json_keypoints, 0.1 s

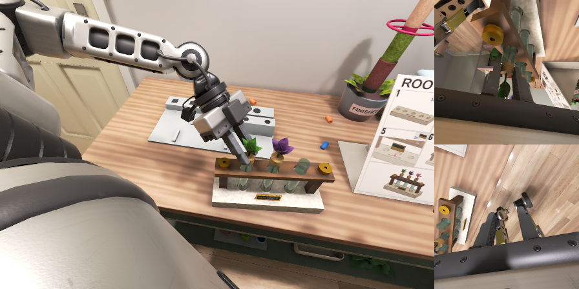R 370 -140 231, 0 0 -100, -33 -94 0, 36. L 331 162 162, 0 -69 -73, 100 0 0, 20. Base. Head 40 49. Camera 99 50 482, 50 42 -75, 64 -77 0
{"right": {"points": [369.5, -140.4, 350.9, 379.0, -113.6, 231.0, 360.2, -166.6, 230.8]}, "left": {"points": [331.0, 244.7, 249.5, 351.7, 162.2, 162.5, 311.2, 162.1, 162.4]}, "base": [0.0, 0.0, 0.000], "head": [0.697, 0.856]}

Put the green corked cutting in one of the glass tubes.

{"right": {"points": [370.6, -140.2, 350.8, 379.9, -113.4, 230.9, 361.1, -166.4, 230.8]}, "left": {"points": [331.2, 244.2, 243.3, 350.7, 162.5, 155.4, 311.5, 162.4, 155.5]}}
